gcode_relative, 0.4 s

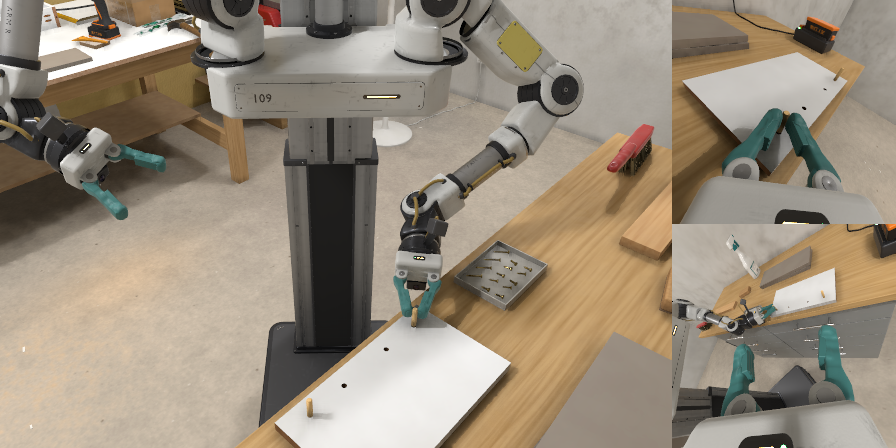R 398 -257 253, 31 87 -38, 85 -44 -31, 72. L 424 125 43, 95 -17 -25, -17 -98 0, 5. Camera 1029 -1 652, -80 1 -59, 1 100 -1

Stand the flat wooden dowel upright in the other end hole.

T2 G91 G1 X0.4 Y-0.5 Z-1.8 A0.0 B0.0 C0.0 S0.0
